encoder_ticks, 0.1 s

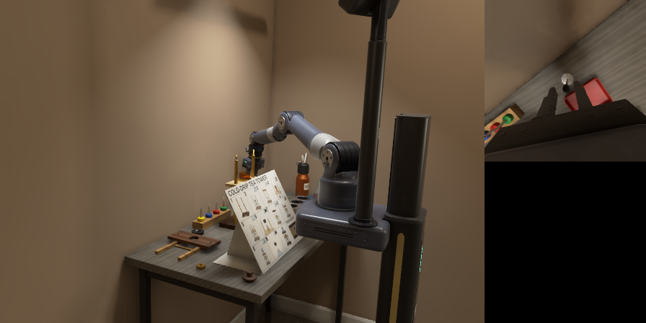R joints 39 81 23 4 65 -19, 629 -438 131, 19 -7 -98, -36 -93 0, 35. Torso joints 575. Base. Camera -305 1443 614, 46 -87 -18, -88 -47 3
2489,2965,2311,2095,2790,1831,35,575,0,0,2048

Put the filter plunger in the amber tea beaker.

2489,2983,2308,2095,2775,1830,35,575,0,0,2048
